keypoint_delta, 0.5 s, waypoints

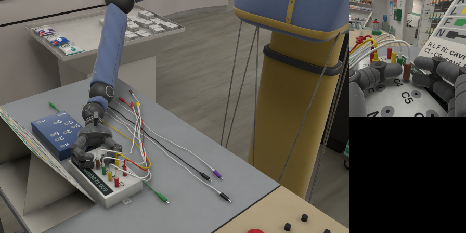R -205 769 936, 21 3 -98, -98 -5 -22, 17, tips 0 -20 159, 15 19 160, -15 19 160. Base. Camera 836, 2 54 84, 100 -3 0

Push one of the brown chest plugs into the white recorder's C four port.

R500490492492498499509502502t500505500i500496500m500495501 B500500500
